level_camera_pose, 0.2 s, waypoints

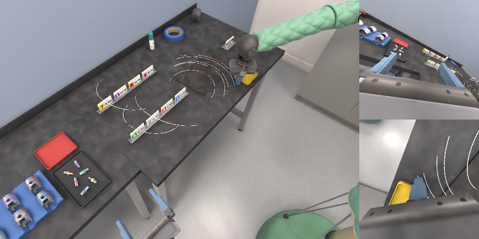R 273 811 782, 0 100 2, -100 0 0, 0. L -121 665 163, -63 7 77, 72 -29 62, 110. Camera 826, -1 82 57, 100 1 0
R568703445500600502400500500000 L470666291437507577572471562110

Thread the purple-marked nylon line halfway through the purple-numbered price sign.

R568701445500600502400500500000
